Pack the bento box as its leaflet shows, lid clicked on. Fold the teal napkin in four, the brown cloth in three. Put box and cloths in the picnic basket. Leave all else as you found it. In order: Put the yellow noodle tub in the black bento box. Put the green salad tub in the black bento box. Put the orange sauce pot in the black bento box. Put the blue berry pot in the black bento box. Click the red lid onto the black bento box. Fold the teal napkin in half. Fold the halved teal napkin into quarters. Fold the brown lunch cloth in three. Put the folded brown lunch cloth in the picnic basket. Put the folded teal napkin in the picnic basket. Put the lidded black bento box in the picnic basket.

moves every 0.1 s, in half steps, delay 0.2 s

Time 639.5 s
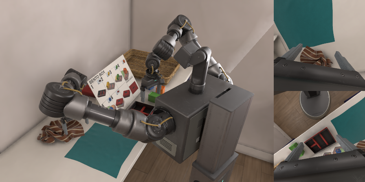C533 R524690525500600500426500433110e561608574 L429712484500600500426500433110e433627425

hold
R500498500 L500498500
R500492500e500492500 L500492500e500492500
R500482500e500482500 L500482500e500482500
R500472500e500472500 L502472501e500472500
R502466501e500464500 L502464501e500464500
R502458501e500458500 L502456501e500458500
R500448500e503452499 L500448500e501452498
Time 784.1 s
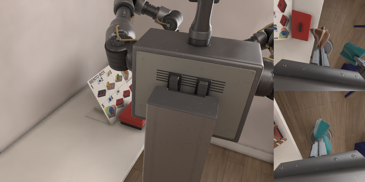C533 R594683490500600500591500459003e648587491 L544659527500600500591500459005e490566541

B516500500
B523500499
B530500499
B535500498
B541500499
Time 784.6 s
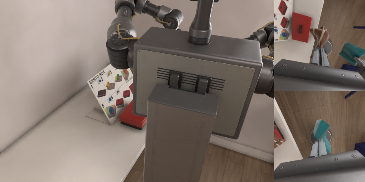C533 R596683497500600500591500459003e651587500 L546659534500600501591500459005e493566549

B547500499
B551500499
B555500499
B560500499
B564500499
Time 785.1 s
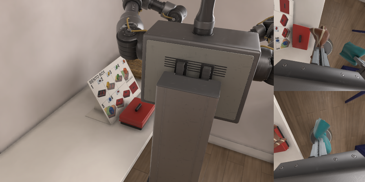C533 R604683519500600500591500459003e660587522 L554659556500600501591500459005e502566572

B567500499
B570500500
B572500500
B574500500
B574500499
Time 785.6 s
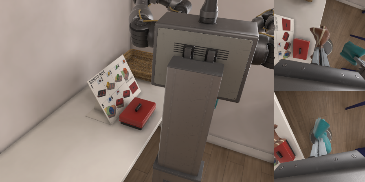C533 R615683547500600500591500458003e670587548 L566659584500600501591500459005e511566598

B575500499
B573500499
B572500500
B572500500
B569500500
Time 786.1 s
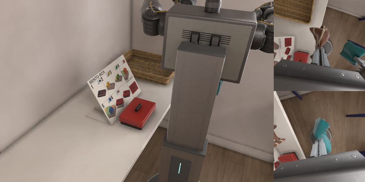C533 R629683583500600500591500458003e683587583 L579659621500600500591500459005e525566634

B567500499
B563500499
L499498497 B560500499
B556500500
B551500500
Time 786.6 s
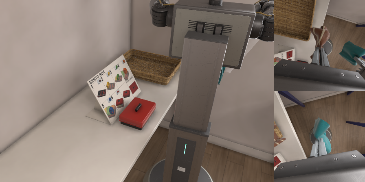C533 R642683617500600500591500458003e696587617 L592659654500600500591500458005e538566667

B546500500
B540500500
B535500500
B528500500
B522500499
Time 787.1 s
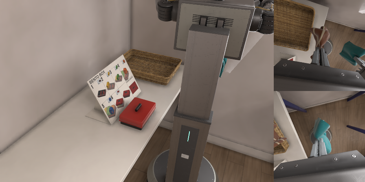C533 R652683642500600500591500458003e706587644 L602659680500600500591500458005e548566695

B516500500
B509500500
hold
hold
hold
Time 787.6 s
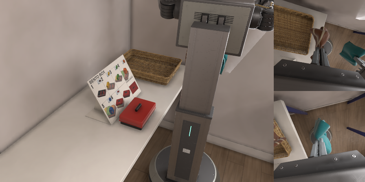C533 R655683651500600500591500458003e709587650 L605659688500600500591500458005e551566702

hold
hold
hold
hold
hold
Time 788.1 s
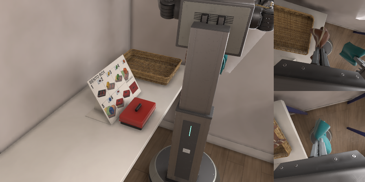C533 R655683650500600500591500458003e709587650 L605659687500600501591500458005e551566701

hold
hold
hold
hold
hold
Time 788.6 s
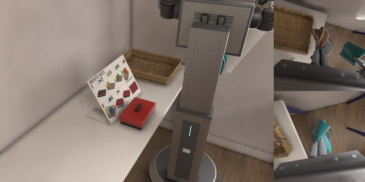C533 R655683650500600500591500458003e709587650 L605659687500600501591500458005e551566701

hold
hold
hold
hold
hold
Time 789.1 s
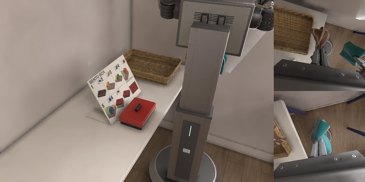C533 R655683650500600500591500458003e709587650 L605659688500600501591500458005e551566701

hold
hold
hold
hold
hold
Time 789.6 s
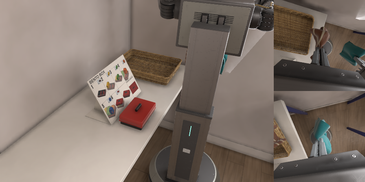C533 R655683650500600500591500458003e709587650 L605659688500600501591500458005e551566701

hold
hold
hold
hold
L485502509
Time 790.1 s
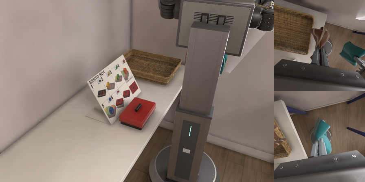C533 R655683650500600500591500458003e709587650 L605659688500600501591500458005e551566701

L469506519
L442512535
L423516548500502500500
L403520561
L395522566500502500500e396520487
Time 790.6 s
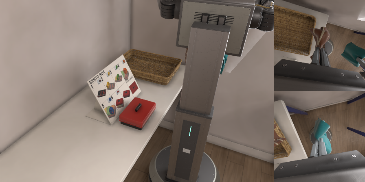C533 R655683650500600500591500458003e709587650 L598660692500600500591500458005e540568702

L389524568e396518481
L392522567500502500500e401516476
L404518559
L419516551
L444512536
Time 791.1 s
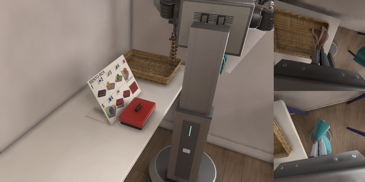C533 R655683650500600500591500458003e709587650 L576665706500600500590500457005e521572699

L463508523
L484502510
hold
hold
hold
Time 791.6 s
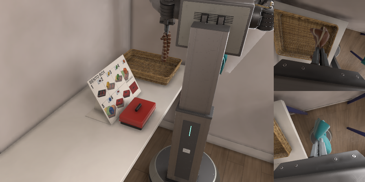C533 R655683650500600500591500458003e709587650 L562668715500600500590500457005e510575695

hold
hold
hold
hold
L503498499
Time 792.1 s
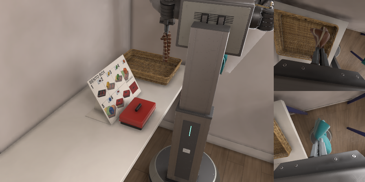C533 R655683650500600500591500458003e709587650 L562668715500600500590500457005e510575695

hold
hold
L500500500
hold
hold
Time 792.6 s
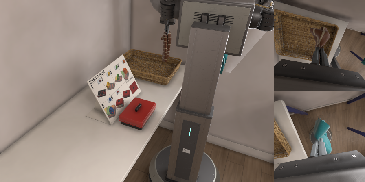C533 R655683650500600500591500458003e709587650 L563668715500600500590500457005e510575695

hold
hold
hold
hold
hold
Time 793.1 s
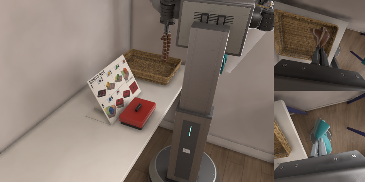C533 R655683650500600500591500458003e709587650 L563668715500600500590500457005e510575695

hold
hold
hold
hold
hold
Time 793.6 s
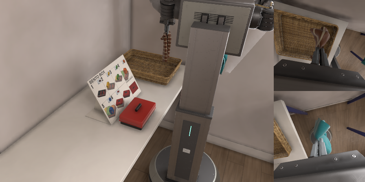C533 R655683650500600500591500458003e709587650 L563668715500600500590500457005e510575695

hold
hold
hold
hold
hold
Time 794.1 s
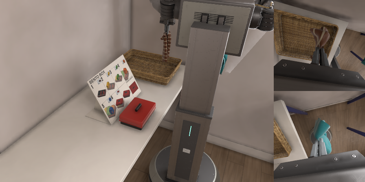C533 R655683650500600500591500458003e709587650 L563668715500600500590500457005e510575695

hold
hold
hold
hold
hold
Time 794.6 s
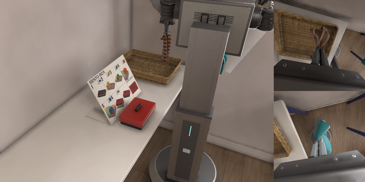C533 R655683650500600500591500458003e709587650 L563668715500600500590500457005e510575695

hold
hold
L499518502
L497540503
L491570505
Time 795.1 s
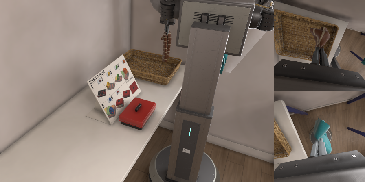C533 R655683650500600500591500458003e709587650 L563669715500600500590500457005e510575695

L485590509
L474600514500498500500e499552506
L463598518e493556501
L452588524e481564493
L439582527
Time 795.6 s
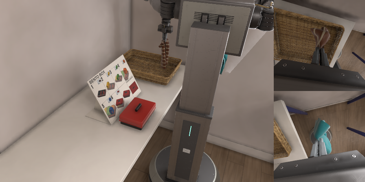C533 R655683650500600500591500458003e709587650 L558689717500600500591500458005e511587697

L430572532
L422568535
L421566536
L424566535
L424568535
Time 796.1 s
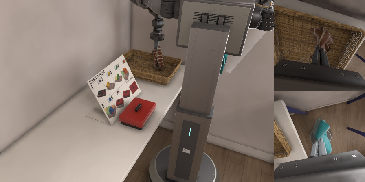C533 R655683650500600500591500458003e709587650 L543706724500600500591500458005e506597695

L425570534
L425570534
L427568534
L429566535
L435564532
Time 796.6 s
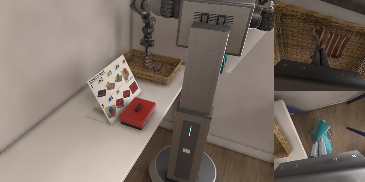C533 R655683650500600500591500458003e709587650 L525723733500600499591500458005e506608693

L456558519
L481550509
L503546499
L511544496
L511538494
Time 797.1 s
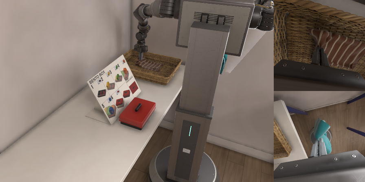C533 R655683650500600500591500458003e709587650 L514738738500600500591500458005e514624692

L508530497
L503518497
hold
hold
hold
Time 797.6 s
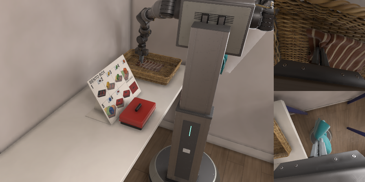C533 R655683650500600500591500458003e709587650 L516743737500600500591500458005e518629692

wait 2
L491508505500500500540
L481508509500500500540
L470508513500500500540
L473506512500500500531
L478506510
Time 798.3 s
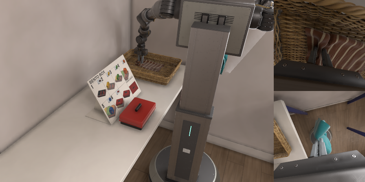C533 R655683650500600500591500458003e709587650 L514743738500600500591500458026e519630691

L484502506
L488486503
L493462501
L497426501
L500398500
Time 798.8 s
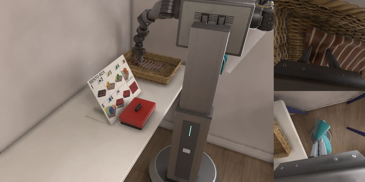C533 R655683650500600500591500458003e709587650 L510742740500600500591500458050e520632691

L501392498
L501406498
L501444498
L500476500
hold
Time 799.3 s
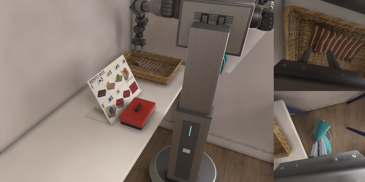C533 R655683650500600500591500458003e709587650 L509720740500600501591501458050e506611692

hold
hold
hold
hold
hold
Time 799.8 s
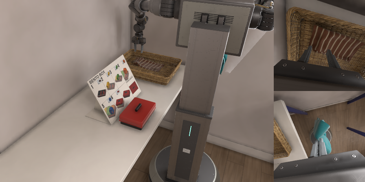C533 R655683650500600500591500458003e709587650 L509719740500600500591500458050e504609692

hold
hold
hold
hold
hold
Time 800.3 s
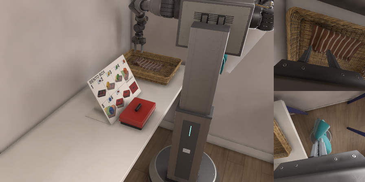C533 R655683650500600500591500458003e709587650 L509719740500600500591500458050e504609692

hold
hold
hold
hold
R500486500 L508484497
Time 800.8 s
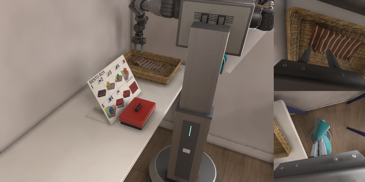C533 R655683650500600500591500458003e709587650 L509719740500600500591500458050e504609692

R500470500 L518464495
R501452498 L529434494
R502444496 L538412489
R501450498 L548392487
R501466498 L554384483
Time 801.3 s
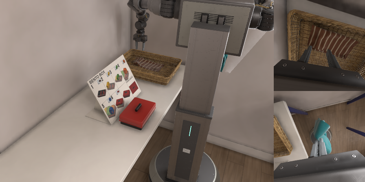C533 R655676650500600500591500458003e710581649 L514708739500600501591500458050e500601691

R500484500 L556380484
L556378484
L558378485
L555380486
L549392485e513444501
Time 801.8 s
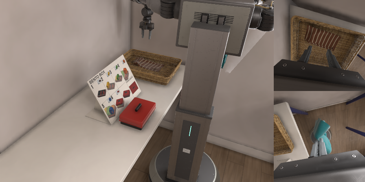C533 R655671650500600500591500458003e710577649 L527680735500600501591501458050e496586689

L543408487e517438501
L531434490
L520456494
L508480497
hold
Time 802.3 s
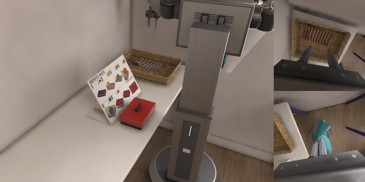C533 R655671650500600500591500458003e710577649 L536660733500600501591501458050e498574688

L500500500
hold
hold
hold
hold
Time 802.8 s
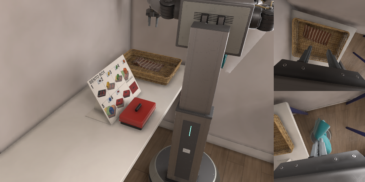C533 R655671650500600500591500458003e710577649 L536659733500600500591500458050e498573688

R501500498
hold
hold
hold
hold
hold
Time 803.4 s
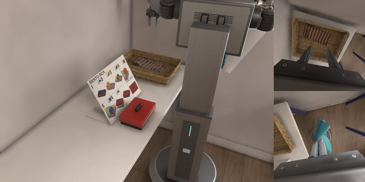C533 R655671650500600500591500458003e710577649 L536659733500600500591500458050e498574688

hold
B499500503
B496500511
B493500522
B490500533
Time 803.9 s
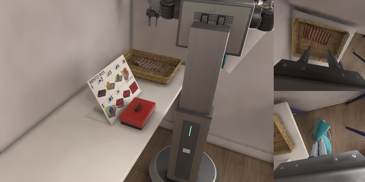C533 R655671650500600500591500458003e709577649 L536659732500600500591500458050e497573687

L494498495 B487499543
B484499553
R496498498 L495500496 B481499560
L497500497 B479499566
B477498574
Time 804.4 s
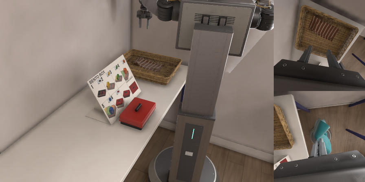C533 R643671651500600500595500470003e697577656 L515659717500600500595500470050e482573668

B476498579
L497498497 B475498581
B474498581
R500500500 B474498584
B474498583
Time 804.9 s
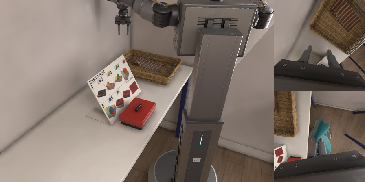C533 R614671646500600500600500499003e662577668 L472659672500600500600500499050e454574610

R503500499500498500500 B474498582
B476498577
B477498573
B479498567
R503500503 B481499559
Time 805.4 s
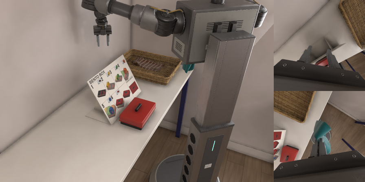C533 R591671634500600500596500526003e634577668 L447659621500600500597500525050e446574563

B484499550
L504498506 B487499542
B490499533
L502500505 B493499523
R501500503 B496499512
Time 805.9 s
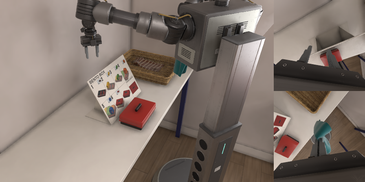C533 R576671621500600500589500545003e611577664 L438659579500600500589500545050e449574522

R503500503 L502500505 B499499507
B501499511
B501499523
R498500499 L499502497 B501499535
B501499546
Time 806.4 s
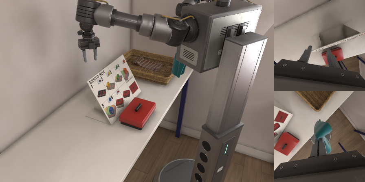C533 R572671618500600500586500551003e603577662 L437659569500600500587500550050e451573510

B502500555
L498500495 B502500564
R500500500 B502500570
L502498501 B502500576
R501500498 L503498499 B503500581
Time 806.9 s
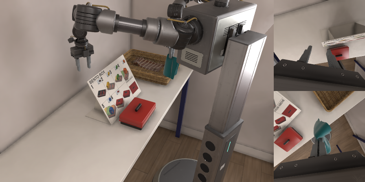C533 R558671611500600500577500564003e583577660 L432659540500600500577500563050e455574487

B503500582
L500500496 B503499583
B503499583
B503499580
B502499576
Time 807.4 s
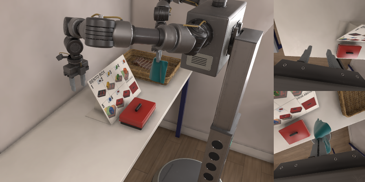C533 R534671592500600500553500585003e539577645 L437659486500600500554500584050e478574439

B502499569
B502499561
R501500503 L501498503 B502499553
B502499544
L498498504 B502499532
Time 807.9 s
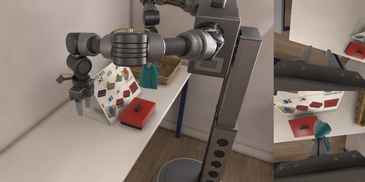C533 R520671573500600500530500595003e513577626 L453659445500600500531500595050e503574411

B502499521
R502500505 L497500505 B501499510
L499500506
hold
hold
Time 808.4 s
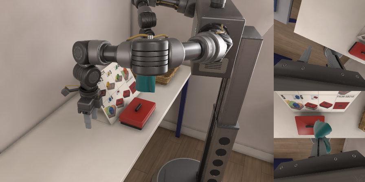C533 R516671566500600500522500598003e506577620 L460659433500600500523500597050e511574405

hold
hold
B500500500
hold
hold
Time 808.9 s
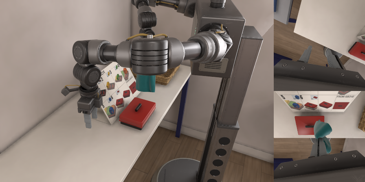C533 R517671566500600500522500598003e506577620 L460659433500600500523500597050e511574405

hold
hold
hold
R502502519500508500500
R505504542500518500500
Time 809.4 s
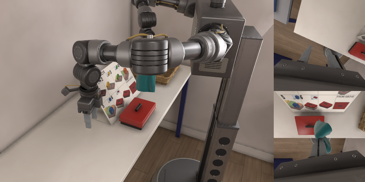C533 R517671566500600500522500598003e506577620 L460659433500600500523500597050e511574405

R507508576500530500500
R509510604500540500500
R510512626500550500500
R512514636500556500500e567510632
R513516638500558500500e582508637
